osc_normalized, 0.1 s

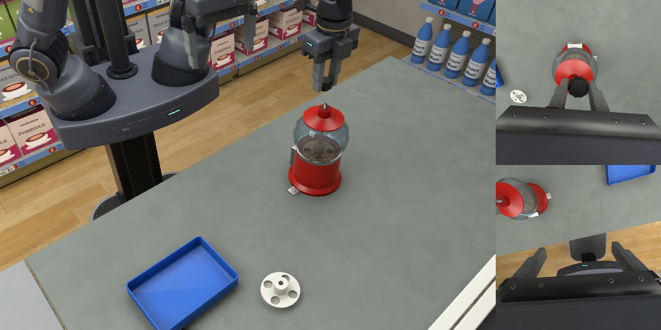R 439 74 1174, 0 0 -100, 0 -100 0, 110. L 508 285 1070, 0 0 -100, -3 100 0, 33. Base. Camera 1087 -282 1590, -61 39 -70, 54 84 0

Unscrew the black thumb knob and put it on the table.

[0.000, 0.000, 0.000, 0.000, 0.000, 0.000, -1.00, -0.134, 0.052, -0.003, 0.002, 0.005, -0.308, 0.63, 0.000, 0.000, 0.000]
